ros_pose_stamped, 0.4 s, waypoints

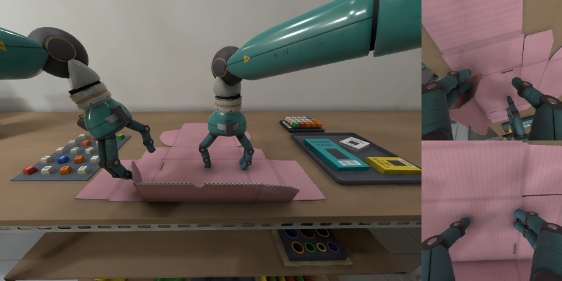R 548 -39 19, 1 -1 -100, 1 -100 1, 77, tips 0 -47 145, 12 47 146, -12 47 147. L 510 168 54, 9 -32 -94, 95 -25 17, 71, tips 0 44 144, 12 -43 146, -12 -45 145. Base. Head 0 28. Camera 197 0 272, 88 0 -47, 0 -100 0
right_pose: {position: {x: 0.5482, y: -0.0395, z: 0.0189}, orientation: {x: 1.000, y: 0.005, z: 0.003, w: 0.005}}
right_gripper: {position: 0.0773}
right_thumb: {thumb_x: 0.0000, thumb_y: -0.0475, thumb_z: 0.1454}
right_index: {index_x: 0.0115, index_y: 0.0470, index_z: 0.1464}
right_middle: {middle_x: -0.0115, middle_y: 0.0467, middle_z: 0.1466}
left_pose: {position: {x: 0.5095, y: 0.1679, z: 0.0543}, orientation: {x: 0.789, y: 0.590, z: -0.064, w: 0.157}}
left_gripper: {position: 0.0711}
left_thumb: {thumb_x: 0.0000, thumb_y: 0.0442, thumb_z: 0.1439}
left_index: {index_x: 0.0115, index_y: -0.0432, index_z: 0.1457}
left_middle: {middle_x: -0.0115, middle_y: -0.0448, middle_z: 0.1451}
base: {forward: 0.0000, left: 0.0000, turn_left: 0.000}
head: {pan: 0.002, tilt: 0.489}

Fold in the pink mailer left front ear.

right_pose: {position: {x: 0.5469, y: -0.0397, z: 0.0030}, orientation: {x: 1.000, y: 0.008, z: 0.003, w: 0.013}}
right_gripper: {position: 0.0851}
right_thumb: {thumb_x: 0.0000, thumb_y: -0.0544, thumb_z: 0.1457}
right_index: {index_x: 0.0115, index_y: 0.0468, index_z: 0.1462}
right_middle: {middle_x: -0.0115, middle_y: 0.0496, middle_z: 0.1475}
left_pose: {position: {x: 0.5107, y: 0.1178, z: 0.0457}, orientation: {x: 0.782, y: 0.602, z: -0.118, w: 0.112}}
left_gripper: {position: 0.0698}
left_index: {index_x: 0.0115, index_y: -0.0435, index_z: 0.1457}
left_middle: {middle_x: -0.0115, middle_y: -0.0413, middle_z: 0.1451}
base: {forward: 0.0000, left: -0.0002, turn_left: 0.000}
